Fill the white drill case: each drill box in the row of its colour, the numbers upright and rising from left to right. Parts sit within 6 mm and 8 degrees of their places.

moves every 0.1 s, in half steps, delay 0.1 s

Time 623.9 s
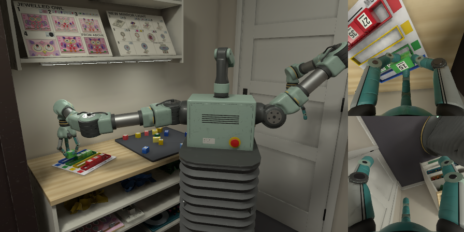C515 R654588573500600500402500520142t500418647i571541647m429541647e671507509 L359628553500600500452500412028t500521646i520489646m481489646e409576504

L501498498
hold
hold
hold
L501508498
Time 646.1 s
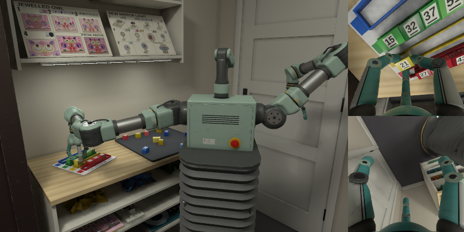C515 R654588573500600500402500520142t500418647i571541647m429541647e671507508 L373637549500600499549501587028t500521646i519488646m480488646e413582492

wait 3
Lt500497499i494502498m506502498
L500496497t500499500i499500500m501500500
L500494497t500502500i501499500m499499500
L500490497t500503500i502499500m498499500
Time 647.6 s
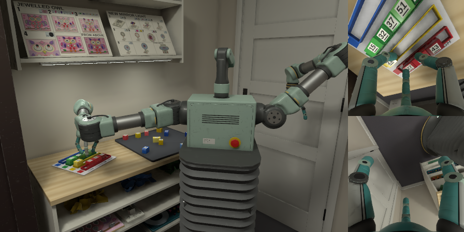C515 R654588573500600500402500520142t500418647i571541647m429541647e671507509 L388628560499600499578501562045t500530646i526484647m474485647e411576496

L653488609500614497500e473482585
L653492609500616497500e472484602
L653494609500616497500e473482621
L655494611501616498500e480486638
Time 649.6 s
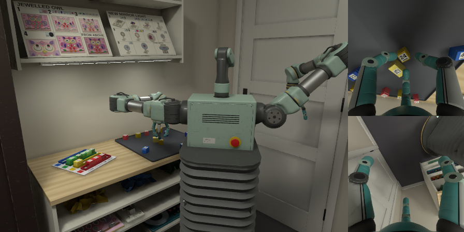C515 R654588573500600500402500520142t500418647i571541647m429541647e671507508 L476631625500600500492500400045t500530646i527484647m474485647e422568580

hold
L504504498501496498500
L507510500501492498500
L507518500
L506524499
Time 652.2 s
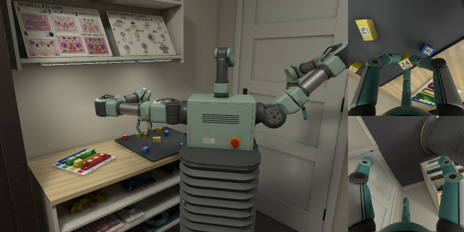C515 R654588573500600500402500520142t500418647i571541647m429541647e671507508 L449622606500600500565500424025t500519645i520491645m481492646e407569545

L348496389500378500500e488530332
L347500388499378502500e499524343
L347500388499378502500e510524359
L347502388499378502500i490502496e517522369
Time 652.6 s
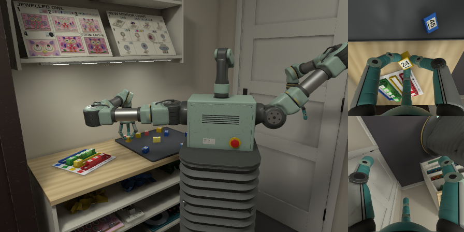C515 R654588573500600500402500520142t500418647i571541647m429541647e671507508 L428622592500600501596500472025t500519645i520491645m481492646e405573525

L347502388499378502500e521520383
L347506388499380502500e524520400
L348510389499380502500e523518417
L359512398499390502500e520518437
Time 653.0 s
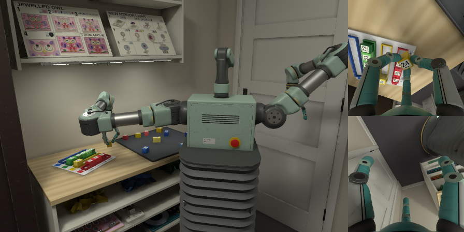C515 R654588573500600500402500520142t500418647i571541647m429541647e671507508 L400623573500600500590500543025t500519645i520491645m481492646e409577503

L376514408499402502500
L402514427500422503500
L428516445500442503500e506500482
L454514465500464503500e503496490
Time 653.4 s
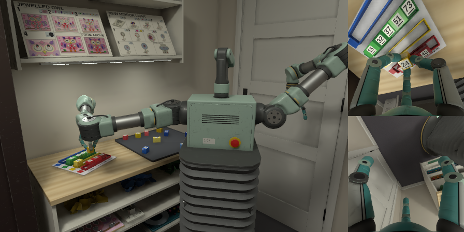C515 R654588573500600500402500520142t500418647i571541647m429541647e671507508 L381625560500600500557500582025t500519645i520491645m481492646e411579497

L476510479499480502500
hold
L496502495
Lm511502496
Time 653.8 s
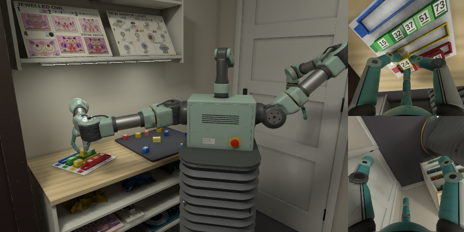C515 R654588573500600500402500520142t500418647i571541647m429541647e671507509 L377627556500600499546501589025t500519645i520491645m481492646e411578496

L500498497502500501500
hold
hold
hold
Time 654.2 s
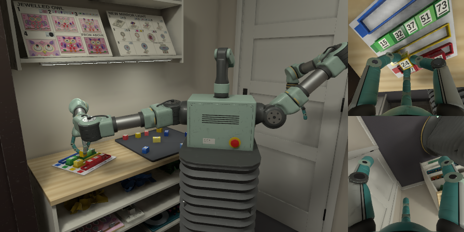C515 R654588573500600500402500520142t500418647i571541647m429541647e671507508 L377628556499600500546501589025t500519645i520491645m481492646e411578496

L501502496498502499500
L499508494497504500500
L499516494
L501522496
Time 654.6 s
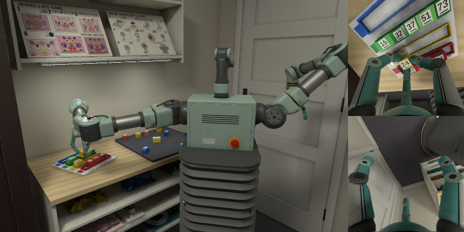C515 R654588573500600500402500520142t500418647i571541647m429541647e671507508 L377628556499600499547501588025t500519645i520491645m481492646e411578496

L501528496
L501532496
L499532494
L499530494i490501497
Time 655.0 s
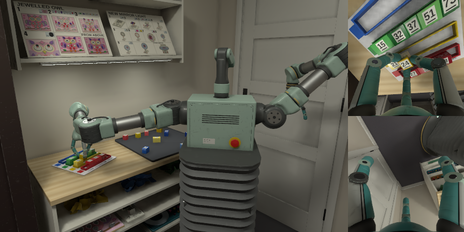C515 R654588573500600500402500520142t500418647i571541647m429541647e671507508 L376634556499600498548502588025t500519645i520491645m481492646e412581496

L498524496
L500518497
L500512497i490502496
hold
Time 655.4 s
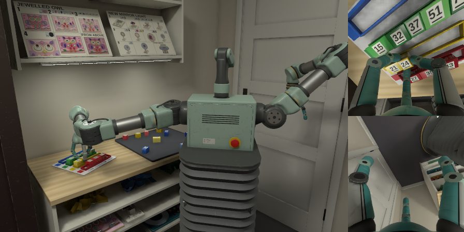C515 R654588573500600500402500520142t500418647i571541647m429541647e671507508 L376637555499600498548502588025t500519644i520490646m481491646e412582496

Lm511502496
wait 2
Lt500499499i492501497m508501497
Lt500499500i497500499m503500499
L501494498t500501500i501500500m499500500
L501490498t500502500i502499500m498499500
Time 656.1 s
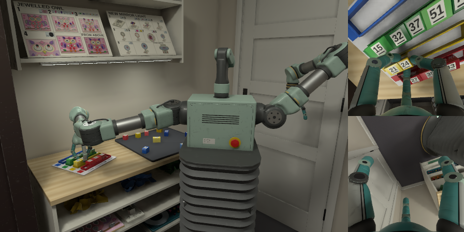C515 R654588573500600500402500520142t500418647i571541647m429541647e671507508 L376638555499600498548502588026t500519644i520490646m480491646e412583496

L501476498t500504500i503498500m498498500e499496502
L506460502500498500500t500501500i500499500m501500500
L528450519500494500500t500505500i503498500m496497500
L557450541500486500500t500507501i504497500m495496500
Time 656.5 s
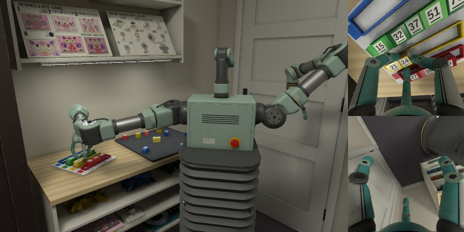C515 R654588573500600500402500520142t500418647i571541647m429541647e671507508 L376634555499600499547502588031t500522645i522489646m478490646e412582496

L595458567501478498500t500508502i504497501
L621470585501472498500i503497501m497496501
L639478598501468498500t500503501
L648484603500466500500
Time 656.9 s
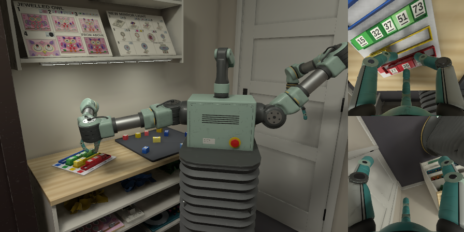C515 R654588573500600500402500520142t500418647i571541647m429541647e671507509 L393628568499600499535501594044t500530646i526485647m473485647e410581501

L649486604500466500500
L649488604503464500500
L649490604501464498500e484508623
L651492605501464498500e488502634
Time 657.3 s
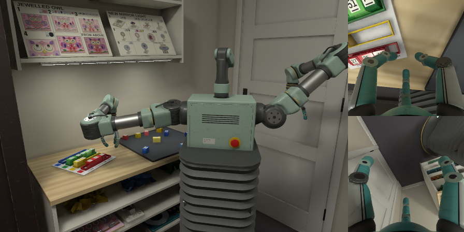C515 R654588573500600500402500520142t500418647i571541647m429541647e671507508 L413627582499600499520501598045t500531646i527485647m473485647e408582512

L650492607501464498500e494482649
L648492606503464500500e504458656
L647492605503464500500e511424660
L648492603503464500500
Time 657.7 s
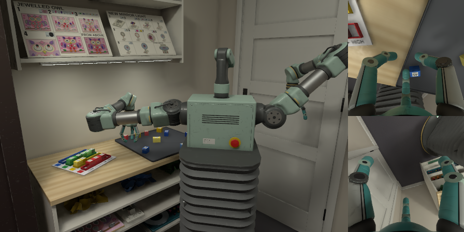C515 R654588573500600500402500520142t500418647i571541647m429541647e671507508 L436627599499600499501501600045t500531646i527485647m473485647e406580534

L649494604501464498500
L652498604501464498500
L653500607502464497500
L653502607502464497500
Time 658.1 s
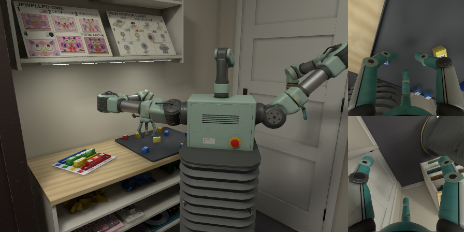C515 R654588573500600500402500520142t500418647i571541647m429541647e671507508 L462626617498600499480501598045t500531646i527485647m473485647e415560567

L654502608502464497500
L654502608502464497500
L654504608502464497500
L654506608502464497500
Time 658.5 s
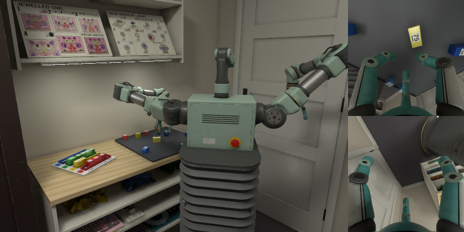C515 R654588573500600500402500520142t500418647i571541647m429541647e671507508 L482626632498600499464500593045t500531646i527485647m473485647e428554585

L653508607502466497500
L649508604502466497500
L638510596502468497500
L622510584501472498500
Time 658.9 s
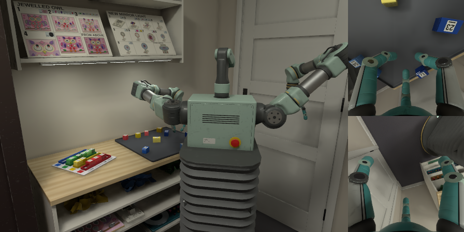C515 R654588573500600500402500520142t500418647i571541647m429541647e671507508 L506628649499600499447500585045t500531646i527485647m473485647e449553604

L596512566501478498500
L571512549501484498500
L544510531
L525508517501494498500
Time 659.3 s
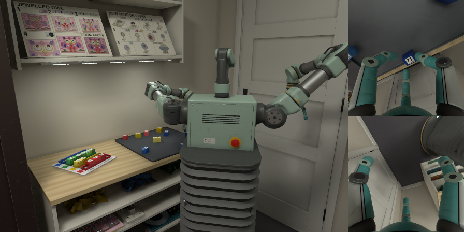C515 R655588573500600500402500520142t500418647i571541647m429541647e671507508 L521630659500600499437500578045t500531646i527485647m473485647e468556613

hold
L503502502
hold
hold
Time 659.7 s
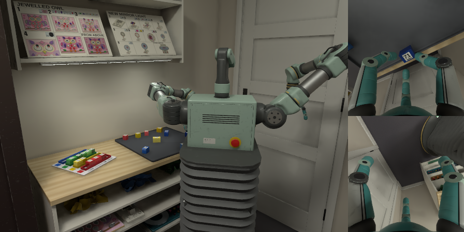C515 R654588573500600500402500520142t500418647i571541647m429541647e671507508 L523631661500600500436500577045t500531646i527485647m473485647e472557615

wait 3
L498498496
L495498496
hold
L497498498
hold
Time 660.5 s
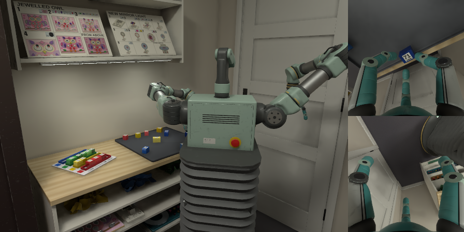C515 R654588573500600500402500520142t500418647i571541647m429541647e671507508 L523631661500600500436500577045t500531646i527485647m473485647e471558614

hold
L496504502502494501500
L492510507502490501500
L491518508
L494522505
L496528502
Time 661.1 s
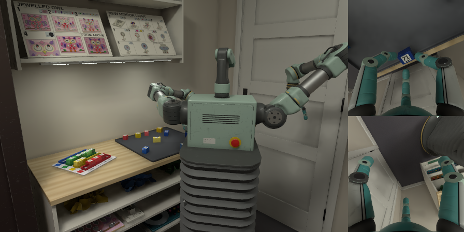C515 R654588573500600500402500520142t500418647i571541647m429541647e671507508 L522633662500600500433500574045t500531646i527485647m473485647e471559615

L498528499t500496500i496502500m505503500
L498526499t500488500i490505500m510506500
L498518499t500497499i495502498m505503498
L498510499t500498500i498501500m503502499
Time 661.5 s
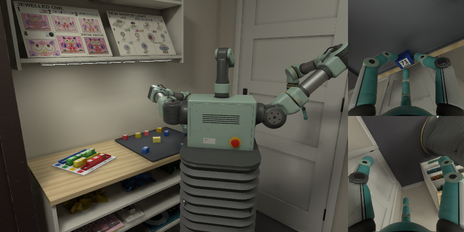C515 R654588573500600500402500520142t500418647i571541647m429541647e671507508 L522638662500600500433500574033t500524647i522488647m479488647e472562615

Lt500499500i499501500m502501499
Lt500494499i494503499m507504498
Lt500491497i489506496m511506496
hold
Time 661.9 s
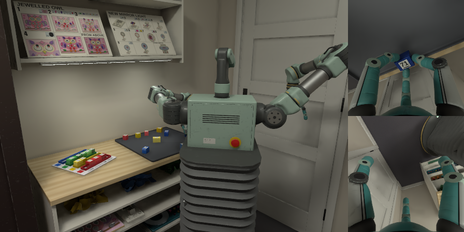C515 R654588573500600500402500520142t500418647i571541647m429541647e671507508 L522639662500600500433499574030t500523646i521488647m480489646e472562615

Lt500495498i492504497m508504497
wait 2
L500476497
L495452496
L483426489500504500500
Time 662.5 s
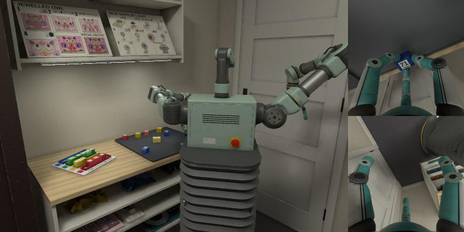C515 R654588573500600500402500520142t500418647i571541647m429541647e671507508 L522638662500600500433499574028t500521646i520489646m481490646e472562615

L460414480500508500500
L416426461500518500500
L374446441500528500500
L342468427498534499500
